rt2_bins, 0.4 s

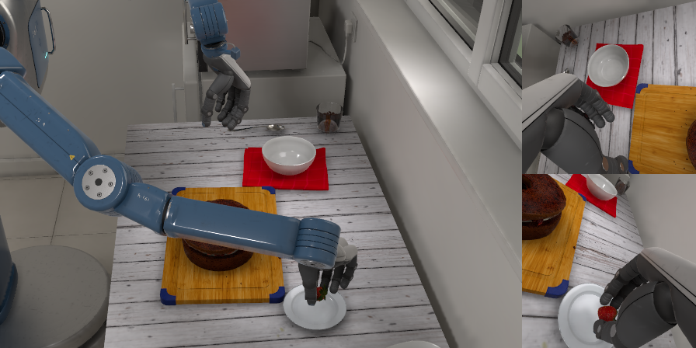R 819 -618 77, 0 0 -100, 41 91 0, 28, tips 22 40 177, 30 87 177, 6 92 179, -18 84 173, -39 87 155. L 635 -136 239, -35 -25 -90, -72 -54 43, 64, tips 21 -24 176, 30 -109 178, 6 -109 178, -18 -110 173, -39 -112 155. Camera 568 -1673 1145, 10 81 -57, 99 -11 1

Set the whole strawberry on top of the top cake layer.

0 107 150 176 128 128 128 232 128 128 128 128 128 128 128 128 128 128 128 128 128 128 128 128 128 128 128 128 128 137 128 128 128 128 128 128 128 128 128 128 128 128 128 128 128
